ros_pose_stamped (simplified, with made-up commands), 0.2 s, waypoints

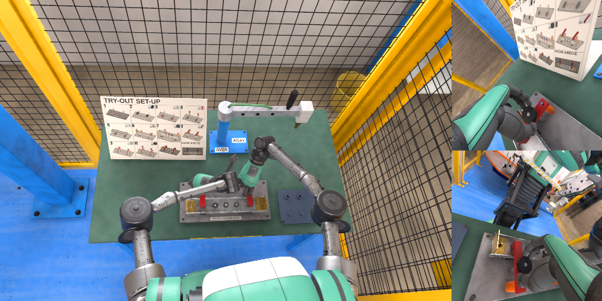R 470 -94 111, -1 1 -100, -89 45 1, 35, tips 15 22 124, 24 72 125, 6 72 125, -10 40 66, -21 39 60. L 470 96 115, 1 -1 -100, -36 -93 0, 35, tips 15 -22 124, 24 -71 125, 6 -73 125, -10 -40 66, -22 -40 59. Base. Camera 35 126 1336, 44 -10 -89, -5 -100 8
right_pose: {position: {x: 0.4701, y: -0.0938, z: 0.1111}, orientation: {x: -0.525, y: 0.851, z: 0.007, w: 0.000}}
right_gripper: {position: 0.0351}
right_thumb: {thumb_x: 0.0153, thumb_y: 0.0216, thumb_z: 0.1244}
right_index: {index_x: 0.0238, index_y: 0.0718, index_z: 0.1250}
right_middle: {middle_x: 0.0065, middle_y: 0.0716, middle_z: 0.1251}
right_ring: {ring_x: -0.0101, ring_y: 0.0402, ring_z: 0.0658}
right_little: {little_x: -0.0212, little_y: 0.0393, little_z: 0.0596}
left_pose: {position: {x: 0.4700, y: 0.0958, z: 0.1148}, orientation: {x: 0.983, y: -0.181, z: 0.004, w: 0.002}}
left_gripper: {position: 0.0354}
left_thumb: {thumb_x: 0.0151, thumb_y: -0.0216, thumb_z: 0.1241}
left_index: {index_x: 0.0241, index_y: -0.0714, index_z: 0.1253}
left_middle: {middle_x: 0.0059, middle_y: -0.0726, middle_z: 0.1249}
left_ring: {ring_x: -0.0097, ring_y: -0.0402, ring_z: 0.0658}
left_little: {little_x: -0.0218, little_y: -0.0396, little_z: 0.0590}
base: {forward: 0.0000, left: 0.0000, turn_left: 0.000}

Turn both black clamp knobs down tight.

right_pose: {position: {x: 0.4714, y: -0.0946, z: 0.1107}, orientation: {x: -0.511, y: 0.859, z: -0.003, w: -0.001}}
right_gripper: {position: 0.0174}
right_thumb: {thumb_x: 0.0165, thumb_y: 0.0373, thumb_z: 0.1217}
right_index: {index_x: 0.0230, index_y: 0.0646, index_z: 0.1243}
right_middle: {middle_x: 0.0065, middle_y: 0.0640, middle_z: 0.1232}
right_ring: {ring_x: -0.0100, ring_y: 0.0402, ring_z: 0.0638}
right_little: {little_x: -0.0212, little_y: 0.0393, little_z: 0.0576}
left_pose: {position: {x: 0.4682, y: 0.0953, z: 0.1138}, orientation: {x: 0.981, y: -0.196, z: 0.002, w: -0.001}}
left_gripper: {position: 0.0258}
left_thumb: {thumb_x: 0.0161, thumb_y: -0.0315, thumb_z: 0.1222}
left_index: {index_x: 0.0234, index_y: -0.0660, index_z: 0.1245}
left_middle: {middle_x: 0.0059, middle_y: -0.0681, middle_z: 0.1241}
left_ring: {ring_x: -0.0097, ring_y: -0.0402, ring_z: 0.0648}
left_little: {little_x: -0.0216, little_y: -0.0396, little_z: 0.0591}
